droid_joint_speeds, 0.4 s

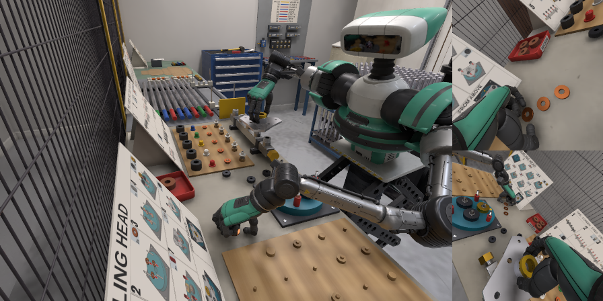R joints 112 78 -78 139 86 -73 38, 406 -167 155, 0 1 -100, 90 44 0, 39, tips 15 19 124, 24 73 125, 6 74 125, -10 43 55, -22 42 51. L joints 62 40 -44 87 58 -68 2, 634 180 -10, 0 0 -100, -87 50 0, 24, tips 17 -20 106, 17 -74 107, 6 -44 74, -10 -40 66, -22 -39 59. Torso joints 192. Base. Camera 807 591 480, -29 -83 -48, -95 32 1

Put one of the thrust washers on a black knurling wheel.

[0.00, 0.00, 0.00, 0.00, 0.00, 0.00, 0.00, 0.75, 0.000, 0.000, 0.000, 0.000, 0.000, 0.000, 0.000, 0.000, 0.000, 0.000, 0.000, 0.000, 0.000, 0.000, 0.000, -0.01, 0.00, 0.00, -0.02, 0.00, 0.02, -0.01, 0.75, 0.000, 0.000, 0.000, 0.000, 0.000, 0.000, 0.000, 0.000, 0.000, 0.000, 0.000, 0.000, 0.000, 0.000, 0.000, 0.000, 0.000, 0.000, 0.000]
